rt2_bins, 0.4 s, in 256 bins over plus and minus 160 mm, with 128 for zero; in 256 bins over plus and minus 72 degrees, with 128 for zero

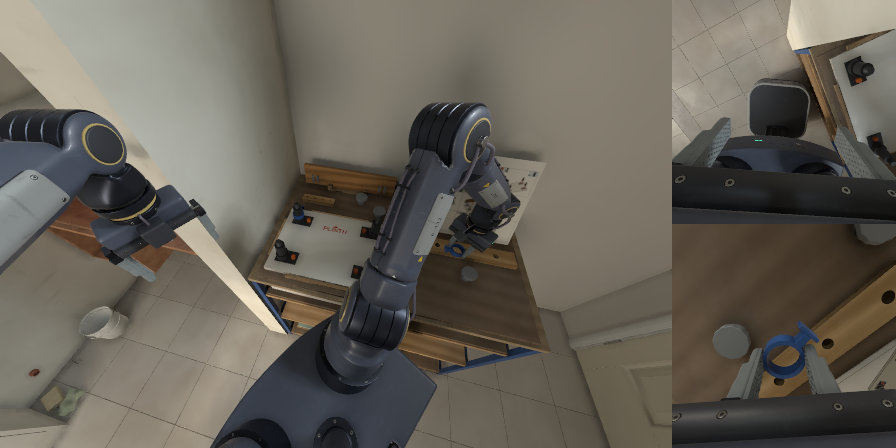R -1 -605 103, 0 -1 -100, 99 -14 0, 41. L 377 -15 366, 0 0 -100, 0 -100 0, 110. Base. Head -46 52. Camera 23 -57 726, 42 -44 -79, -73 -69 0

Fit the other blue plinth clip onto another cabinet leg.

0 198 153 145 128 128 71 176 128 128 128 128 128 128 0 128 128 128 128 128
